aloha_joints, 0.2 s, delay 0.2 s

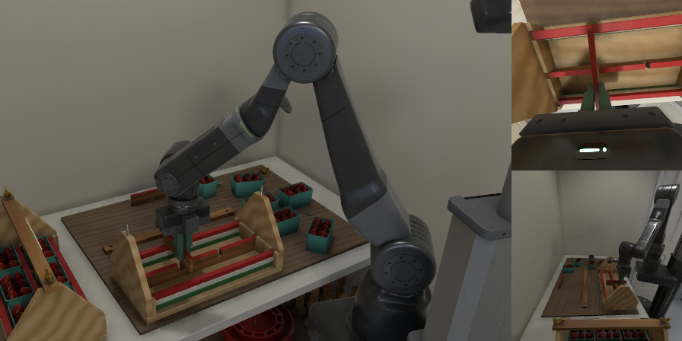R joints -62 37 95 0 48 45, 329 373 109, 0 1 -100, 30 -95 0, 7. Torso joints 455. Base. Camera -676 552 834, 85 -29 -45, -29 -95 5
[-1.087, 0.642, 1.658, -0.001, 0.834, 0.786, 0.07, 0.455, 0.000, 0.000, 0.000]

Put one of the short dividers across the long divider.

[-1.088, 0.650, 1.671, 0.004, 0.819, 0.780, 0.00, 0.455, 0.000, 0.000, 0.000]
